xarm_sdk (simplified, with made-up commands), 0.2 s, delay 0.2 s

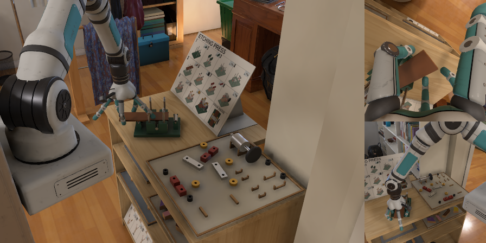R 480 381 64, 1 -1 -100, 64 77 0, 78, tips 0 -47 147, 111 -36 131, 27 38 146, -27 38 147, -113 -37 129. Base. Camera -127 -704 842, 53 64 -55, 77 -64 -1
arm.set_servo_cartesian([479.9, 380.6, 64.2, -179.8, 0.8, 140.2])
arm.set_gripper_position(418)
arm.move_thumb(0.0, -47.3, 146.5)
arm.move_index(110.6, -35.9, 131.3)
arm.move_middle(27.4, 37.8, 146.4)
arm.move_ring(-27.2, 37.9, 146.7)
arm.move_little(-112.5, -36.6, 129.3)
base.move(0.0, 0.0, 0.0)

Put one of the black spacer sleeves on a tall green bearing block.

arm.set_servo_cartesian([463.8, 410.1, 65.0, -180.0, 0.3, 139.5])
arm.set_gripper_position(420)
arm.move_index(113.9, -36.9, 127.8)
arm.move_middle(27.1, 38.2, 146.3)
arm.move_ring(-27.1, 38.1, 146.6)
arm.move_little(-112.9, -36.7, 129.0)
